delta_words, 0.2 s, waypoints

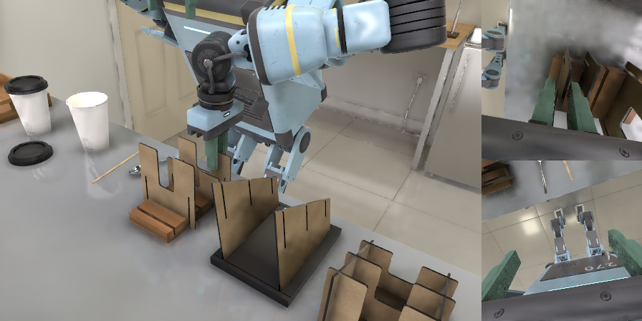R -146 165 877, 0 100 0, -77 0 64, 110. L -38 405 652, 0 100 0, -58 0 -82, 16. Base. Camera 497, 1 53 85, 100 -3 0

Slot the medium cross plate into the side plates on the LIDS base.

R right 0 L right 0 close 16 B500500500
